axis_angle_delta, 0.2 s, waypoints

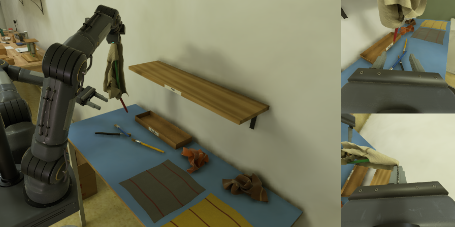R 506 88 542, 57 68 -47, 30 36 88, 2. L 458 195 177, 53 -79 -32, -85 -50 -17, 64. Base. Camera -74 -911 784, 60 64 -48, 75 -66 6

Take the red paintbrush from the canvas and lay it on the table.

right position: 0.0 0.0 0.0; gripper: 0.0
left position: 1.9 -1.6 0.6; rotation: -0.50 -0.83 -0.25 7.8; gripper: 6.7
